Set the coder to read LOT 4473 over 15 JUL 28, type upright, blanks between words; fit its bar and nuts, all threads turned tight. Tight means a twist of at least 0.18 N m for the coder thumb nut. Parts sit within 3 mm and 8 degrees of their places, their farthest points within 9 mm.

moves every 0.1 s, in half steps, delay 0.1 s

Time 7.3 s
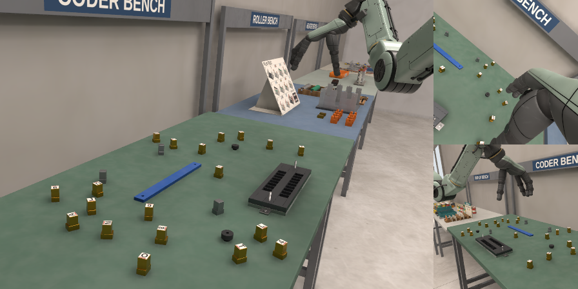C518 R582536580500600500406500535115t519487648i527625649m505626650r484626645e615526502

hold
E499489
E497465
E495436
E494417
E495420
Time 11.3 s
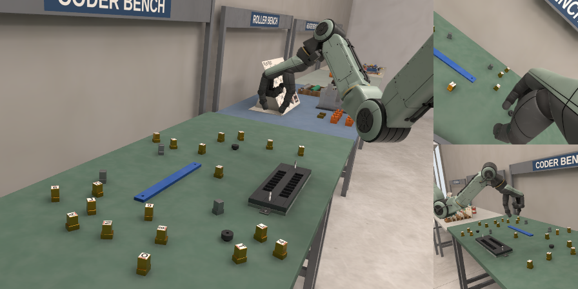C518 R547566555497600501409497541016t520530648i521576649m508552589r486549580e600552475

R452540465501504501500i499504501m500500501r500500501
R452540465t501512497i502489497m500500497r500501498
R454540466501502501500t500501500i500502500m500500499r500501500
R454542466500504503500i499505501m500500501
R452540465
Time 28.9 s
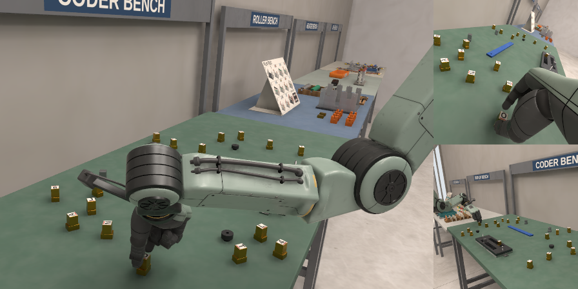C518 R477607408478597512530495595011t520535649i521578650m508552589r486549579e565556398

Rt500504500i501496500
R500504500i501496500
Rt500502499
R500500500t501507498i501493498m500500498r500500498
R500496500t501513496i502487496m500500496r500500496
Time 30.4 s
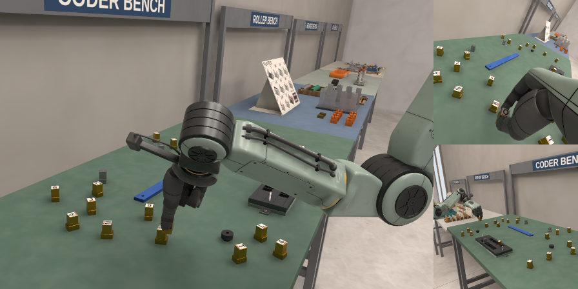C518 R487595423476597506509496600002t519541648i521572650m508553578r486550569e579565406

R567500595503462500500
R567500595503462500500
R564500588501464501500
R557500581501468501500
R552500572501470501500
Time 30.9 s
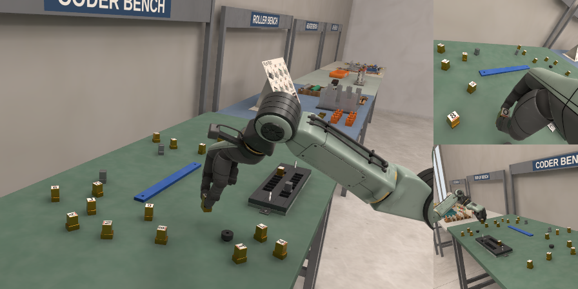C518 R505595448475597497473496596003t519541648i521572650m508554576r486551568e609572416

R548500568503472500500
R545500565503476500500
R542500562500476500500t503515496m500500499r500501500
R542500562500476500500
R542500562503476500500
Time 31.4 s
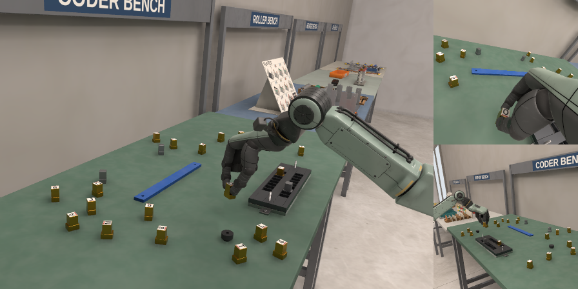C518 R518595466477597491449496586003t520541648i521572650m508554576r486551568e623572414

R541500560503476500500
R541500560501476499500t502513496i502488496
R541500560501476499500t502512496
R542500562500476500500t502511497i501489497
R546500566500474500500
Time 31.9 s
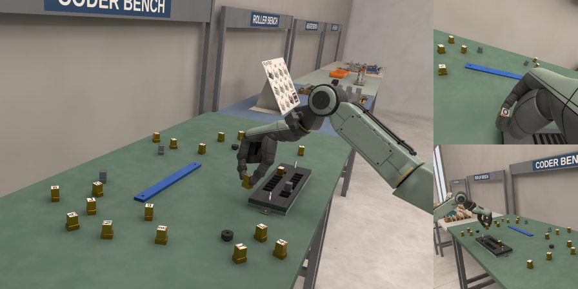C518 R530595483479597486430495572003t520541648i522573650m508554576r486552568e621572413

R549500572501472499500
R549500572501472499500t502510497i502490497
R547500570501472499500t501509497i501491497
R541504560501474499500t501508498
R530512545500480500500i501492498
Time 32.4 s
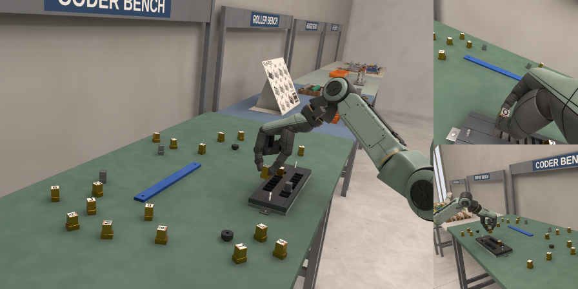C518 R543595502483597482414494551003t520541648i521573650m508554575r486552568e613572425

R518512526499490499500t501509497i501491497
R508506509t502510497
R501500499501500499500t502511497i502490497
Rt502512497i502489497
R499500499t501514496i502487496
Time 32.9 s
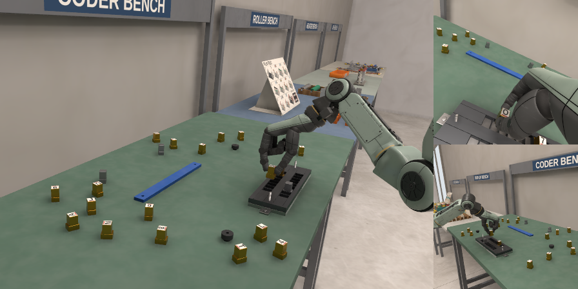C518 R546597507485597481411495544003t520541648i521573650m508554575r486552568e612571432

R499510499500500497500
R497522497502498496500t502512496i502487496
R499528496503498497500t502511497i502488497
R501526499t502510497i502489497
R501522499
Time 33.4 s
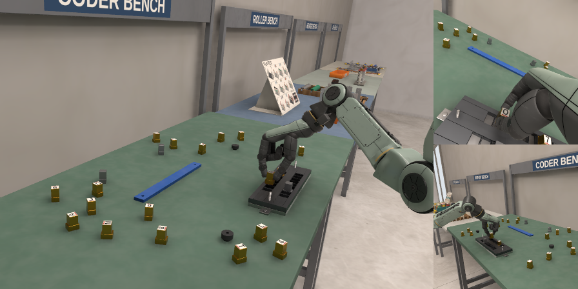C518 R546602506487597482410496543003t520541648i521573650m508554575r486552568e612571431

R500518500t501508498i501491497
R500516500t500504499i500496499
R500516500t500501500i500501500
R500510500t500500499
Rt500499500
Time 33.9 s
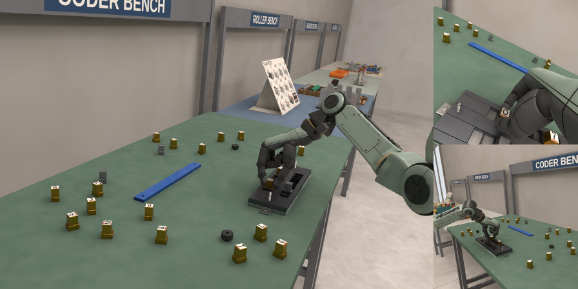C518 R546607506487597482410496543005t520540649i521574650m508554575r486552568e612572429

hold
hold
Rt500497500i500502500
R500500500t500493500i499506499m500500502r500499502
Rt500491500i499506499m500499506r500498506
R500498500t499491501i499503500m500497507r500497508
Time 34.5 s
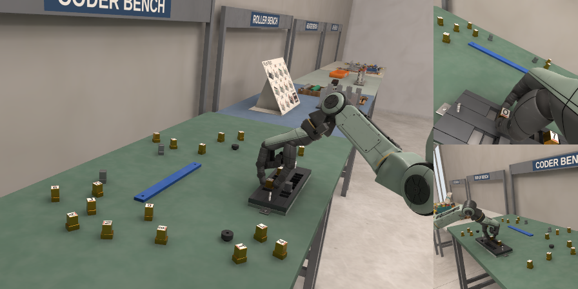C518 R546607506487597482410496543008t520538648i521577650m508554576r486551568e612572429

R500490500m500499508r500498508
R496480498r500499506
R481464491501504499500t500501500m500501505
R458452481501508499500t500503500
R428466468503512497500m500500503
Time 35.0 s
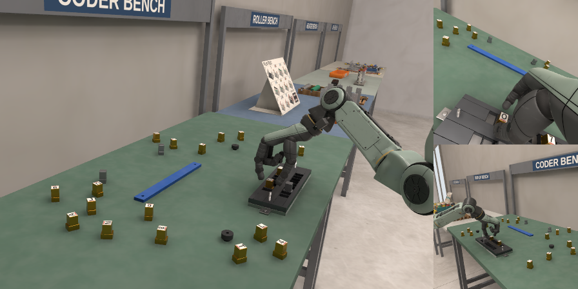C518 R545602505487598482411496545018t519529649i520580650m508552586r486548579e612572430

R406488458506516497500
R396498454506520497500
R396500454504520499500
R399500454506520500500
R399500454507520499500
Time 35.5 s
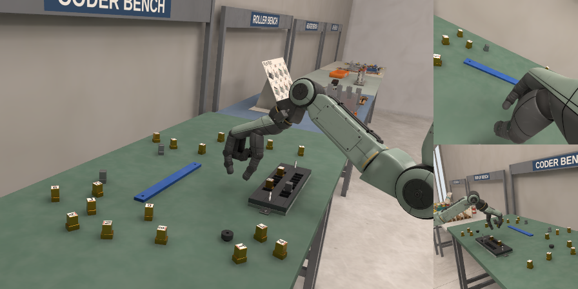C518 R520598495488599488419497558015t520532649i520580650m508552589r486548579e608572427

R393500454506520497500
R388500450506520497500
R384500449506520497500
R382500447506522497500
R382500447504522496500
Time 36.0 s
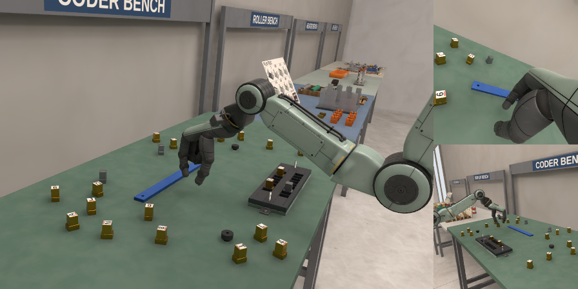C518 R490598482490599496431496572015t519532649i520580650m508552589r486548579e593569429

R382498447504522496500
R386498449504520496500
R399500454504518496500
R410500460503516497500
R421498466503514497500
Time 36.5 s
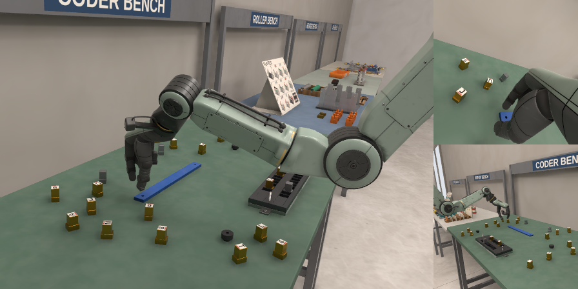C518 R459598468494600502447495585015t519532649i520580650m508552589r486548579e565558427

R432498472503512497500
R439502474501512499500
R450518478501510499500
R461530484501506499500
R481524491500504500500
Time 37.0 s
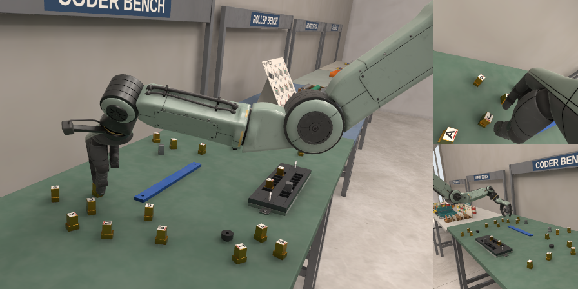C518 R440599460498600505458495590015t519532649i520580650m508552589r486548579e544541423

R494508497
hold
hold
R501518501501498501500t500502500i500499500
R501534501t500506500i500495500
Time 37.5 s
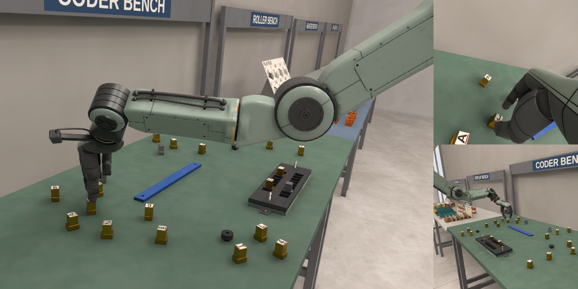C518 R438602459498600505459495591015t519532649i520580650m508552589r486548579e540537423

R503534500
R501520501t500506500i501495500
R500510500t500502499i500498499
Rt500507498i501493498m500500499r500500499
R500500500t501513496i502488496m500500496r500500497
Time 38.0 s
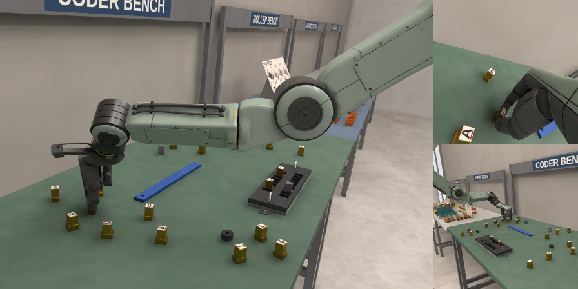C518 R438609459497600505459494591005t520539649i521575650m508552589r486548579e540537423

Rt501516495i502484495r500500496
R500496500m500500496
R500492500m500500496r500500497
R500478500i502486496m500500496r500500497
R503462500m500500496r500501497
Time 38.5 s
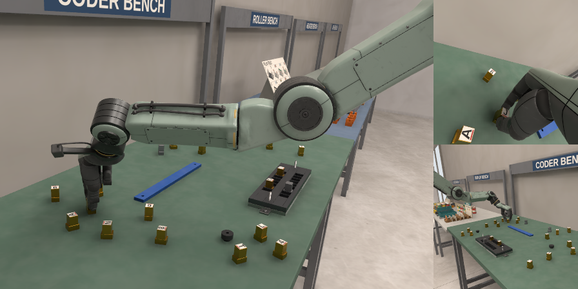C518 R438609459497600505459494591002t519541648i521572649m508552584r486548575e540537423

R508446503t502515495m500500496r500501497
R518440508500498500500
R537456515500494500500t502514496m500501497r500501497
R558480523500490500500
R569490529500488500500t502513496i502487496m500501498r500501498
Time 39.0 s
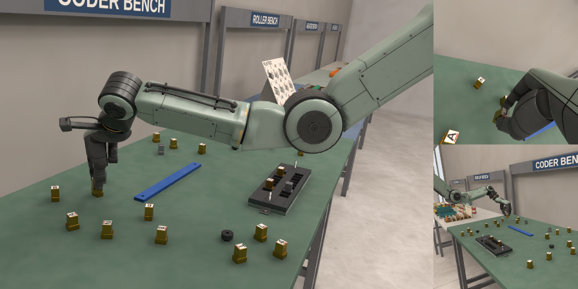C518 R442596461497600506457494590002t519541648i521572650m508553578r486550570e547544423

R578494532501488499500t502512496i502488496r500501498
R586500536500486497500t502512497i502489497r500502499
R596502540499484499500t502511497r500501499
R607500544500484500500
R611500545500482500500i501490497
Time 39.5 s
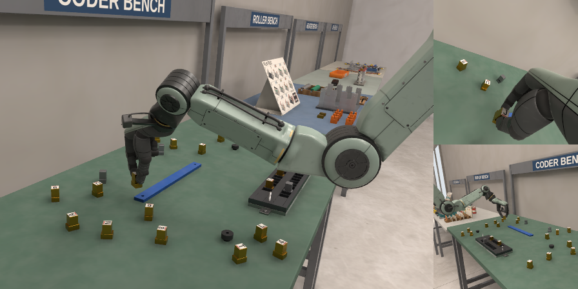C518 R465595470496600505445494583003t520541648i522573650m508554576r486552568e569560427

R611500545500482500500t501509497i501491497
R611500545500482500500i501492497
R611500545500482497500t501508498
R610500547500482497500t501509498
R608502545499482499500t502513496i502487496
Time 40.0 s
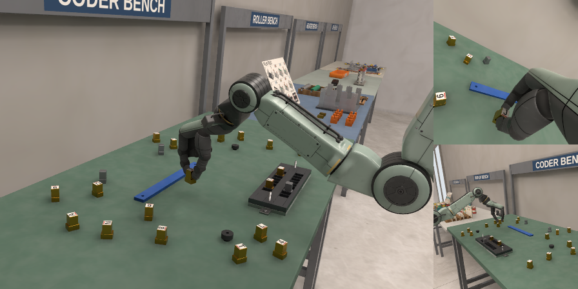C518 R496594483495600505431493572003t520540648i521573650m508554576r486552567e596570427

R610502544500484500500t502515496i502486496
R607500544501484499500t502515495
R603500542500482497500
R600500542500484497500t502513496i502487496
R600500542500484497500t502510497i502489496
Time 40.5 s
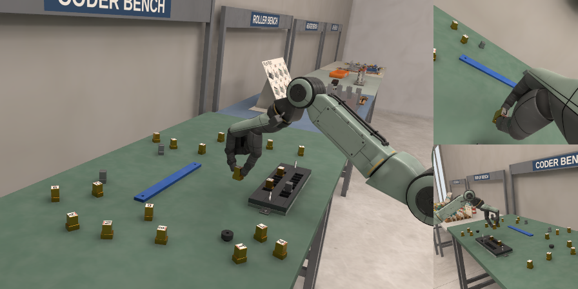C518 R526594495494600503420493559003t520541648i521573650m509554576r486552567e612572422

R598500540500484500500i502490497
R594500539500484500500t501509497
R586500536500486497500t501511497i501489497
R573504531500488497500
R555512525500492497500t501512497
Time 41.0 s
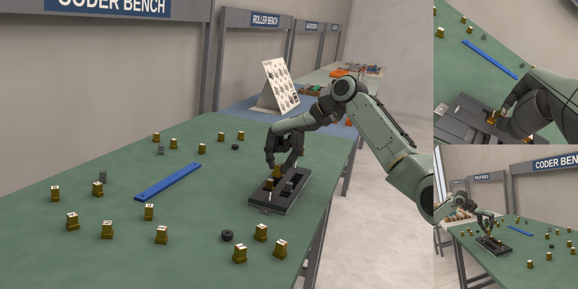C518 R554594506493600503411492546003t520540648i521572650m509554576r486552567e616572421

R537516517500494497500t502511497
R518510508t502510497i502490497
R504504502499500499500t501509497i501491497
Rt501508498i501492498
hold
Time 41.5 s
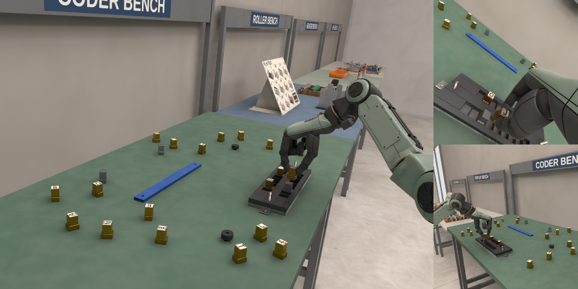C518 R561597509494600502410493542003t520540648i521572650m509554576r486552567e616572422

R500502500t501509497i501491497
R501514499500502500500t501508498i501492497
R501524499499504499500
R500526497t501509498
R500524500t502513496i502489496
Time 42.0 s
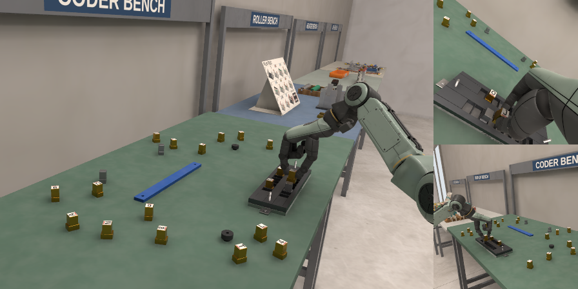C518 R561600509494600502410494544004t520540648i521572650m509554576r486552567e616572421

R500522500t502514496i502488496
R500518500t501509498i501492498
R500516500t500502500i500498500
R500512500t500499500i500501500
Ri500499500
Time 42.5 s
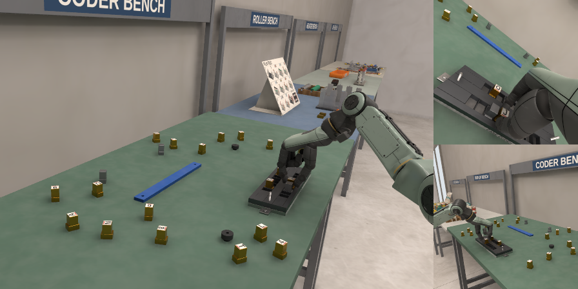C518 R561606509494600502410494544004t520540649i521573650m509554576r486552567e616573419

Ri500499500
hold
Rt500501500
Rt500499500i500500499
Rt500495500i499504499
R500498500t500492500i499507499m500499506r500498505
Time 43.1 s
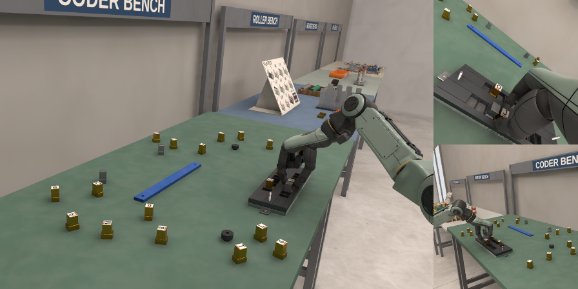C518 R561607509494600502410494544006t520539649i521574650m509554576r486552567e616573419

Rt500492500i499506500m500499505r500499506
R500496500t500496500i500502501m499499509r500499506
R500488500t499500500r500499507
R496476496t500502500m500500506
R482462484500498503500r500499504
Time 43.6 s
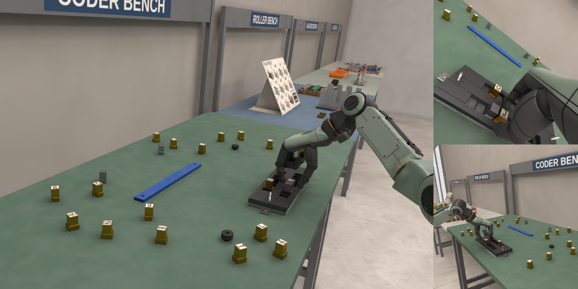C518 R561605509494600502410494544016t519531649i521580650m508552585r487550575e616573419

R465458467499496501500m500500503r500499502
R443472446500494500500
R424490428500490500500r500500501
R416498422500488500500m500501501
R412500420500488500500
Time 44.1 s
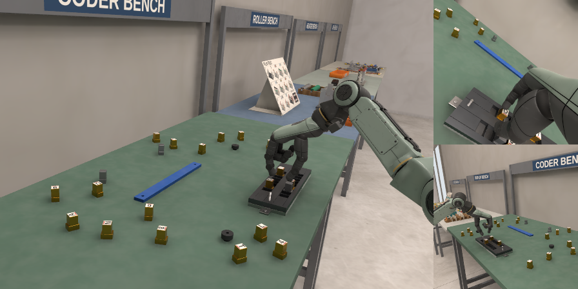C518 R549598497494600502408494540014t519533649i521580650m508552589r487548579e617573417

R413500419500488503500
R413500419500488503500
R413500419499488501500
R412500420499490501500
R411500419500490503500
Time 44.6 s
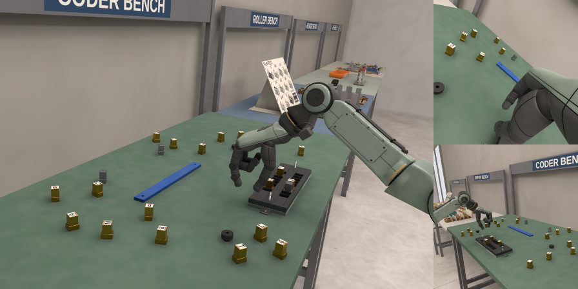C518 R525597475495600502404494529014t519533649i521580650m508553590r487548580e618573416

R411500419500488503500
R412500420499488501500
R412500420499488501500
R413500422499488501500
R419500425500490503500
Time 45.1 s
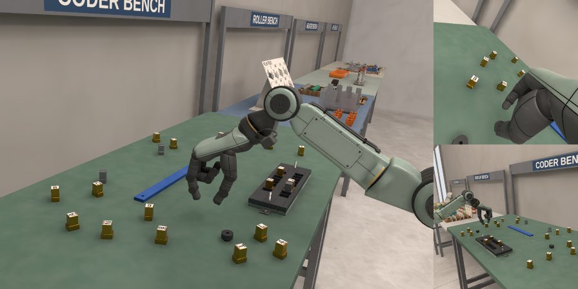C518 R501598452494600501402494519014t519533649i521580650m508553590r487548580e609572420

R426502433500490503500
R438508443499492501500
R457522461499494501500
R473530476
R486518491
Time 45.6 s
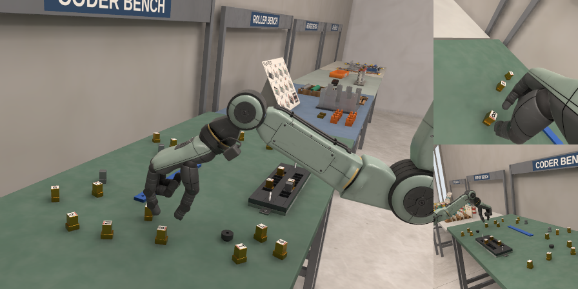C518 R482601435494600501401494510014t519533649i521580650m508553590r487548580e597570420

R497504500
hold
hold
R501518501t500502500i500497500
R504534502500502500500t500505500i500494500
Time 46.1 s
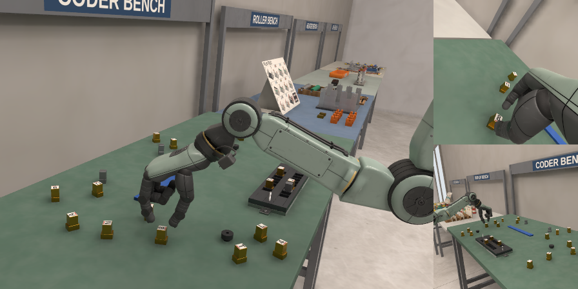C518 R481602434494600500401494510014t519533649i521580650m508553590r487548580e597570420

R504532502500504500500
R503522500t500504500i501495500
R500512500t500499500i500498500
R500504500t500503499i501494498m500500499r500500499
Rt501510497i502489496m500499496r500500497
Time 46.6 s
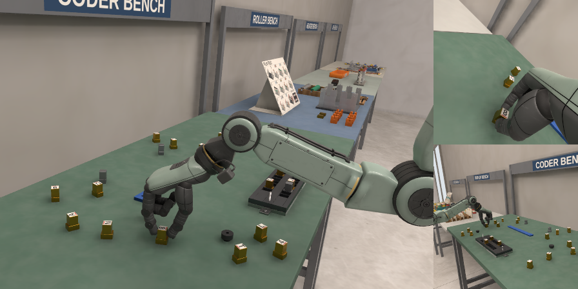C518 R482609434494600500401494512006t520537649i521573651m508553590r487548580e599571420

Rt502517495i503484494r500500496
R500496500i502485495m500500496
R500492500m500500496r500500497
R500478500m500500496r500500497
R501462501m500500496r500500497
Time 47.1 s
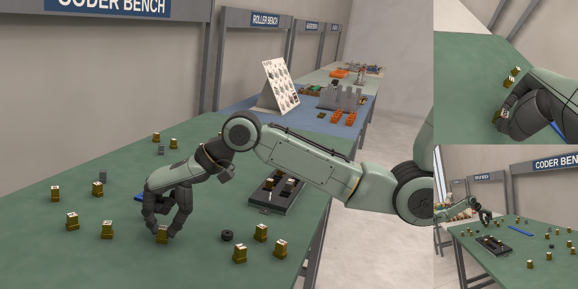C518 R482609434494600501401494512003t520539648i521570649m508552584r487549575e599571420

R505446506m500500496r500501497
R515438516m500500496r500501497
R539454543500504500500
R562476568500506500500i502486496m500501497r500501497
R576490585499508499500
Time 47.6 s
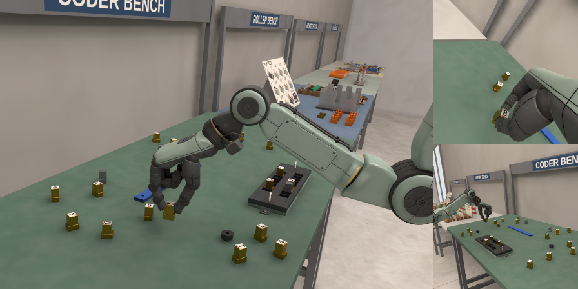C518 R486596439493600501401493513003t520539648i521570649m508552578r487550571e599571421

R580496589499508499500
R580502589500508500500t501513496i502488495m500501499r500502498
R582502588501508499500t501511497i502490496
R582500588501508499500t501510497i501492497
R582500591500510497500t501512497i501490497
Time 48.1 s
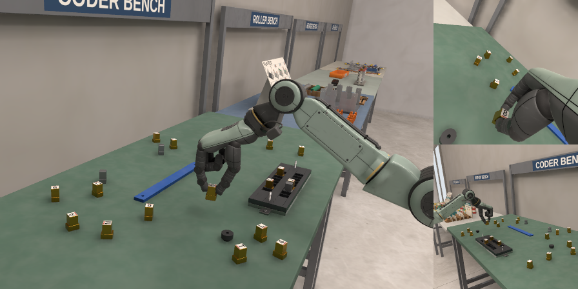C518 R508594463493600501402493521004t519539648i521570650m508554576r486552567e611572420

R582502591500510497500t502514496i502487496
R582502591501508499500
R582502591501508499500
R582500591501508499500t502513497i502488496
R582500591500508497500t502512497
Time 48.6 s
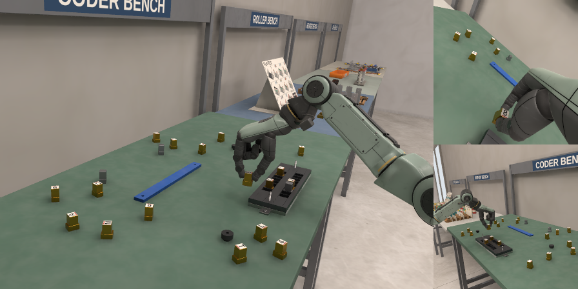C518 R530595488493600501404493529004t519539648i521571650m508554576r486552567e614572421

R582500591500510497500t502511497i502489496
R580502592501510499500t501510497i501490497
R580502589501508499500t501509497i501491497
R579500588500508497500
R575500583500508497500t501509498
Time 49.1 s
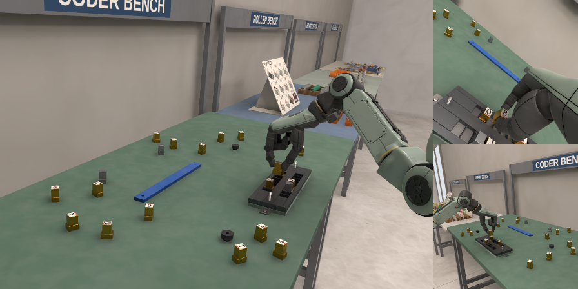C518 R553595513493600502407493536004t520539648i521571650m508554576r486552567e613572430

R567500577501508499500t501510497i501490497
R558500564501506499500t502512497i502489497
R544508549501504499500
R531514534501504499500
R516512518t501510498i501490497
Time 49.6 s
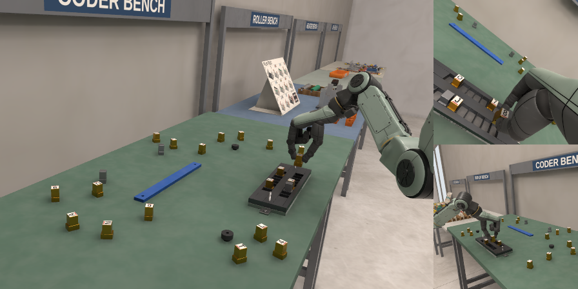C518 R570595532493600502409493541004t520539648i522571650m508554576r486552567e614569442

Rt501509498i501491497
Rt501507498i501492498
Rt501506498i501494498
R499500499t501504499i501496499m500500501r500499501
R499512501499504499500m500499502r500499503
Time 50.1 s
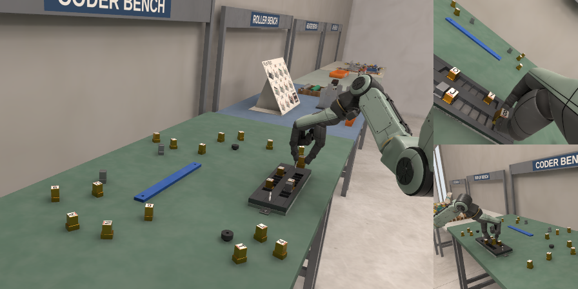C518 R572597534494600502410493542005t520539648i521571650m508554576r486552567e614569443

R499524501497506497500t501505499m500499503r500499503
R497526500497504497500t501506498i501495498
R499524499i501494498m500500501
R500520500
R500518500i500494499
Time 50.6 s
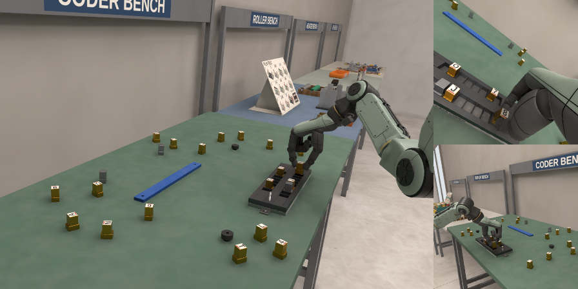C518 R572603534496600501411496545004t520539648i522571650m508553579r487551570e614569442

R500516500t500502500i500498500
R500514500t500499500i500501500
hold
hold
Rt500501500i500499500
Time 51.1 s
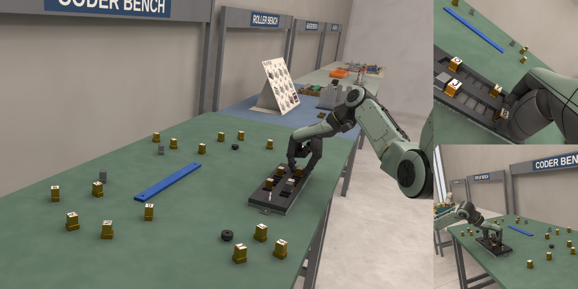C518 R572607534495600501411496545007t520537648i522573650m508553579r487551570e614569441

hold
Rt500499500i500501500
Rt500495500i499506499m500500501
Rt500494500i499508499m500500502r500498505
R500498500t500496500i499506500m500500502r500499506
R500496500t500499500m500497506r500499506
R500488500t500501500m500498506r500499505
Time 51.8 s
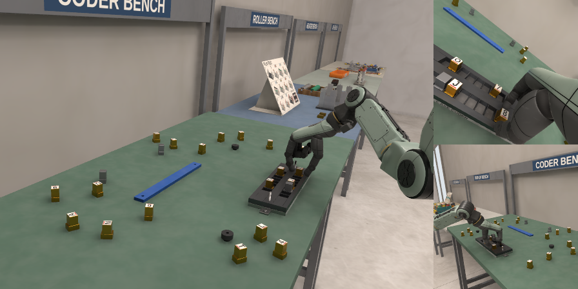C518 R572606534495600501411496545015t520532648i521580650m508553580r487549574e614569441

R499478499
R494458497499502501500m500500503r500499502
R483440493499506501500m500500503r500500501
R451450482500520500500m500501502
R418470469500534500500m499501502
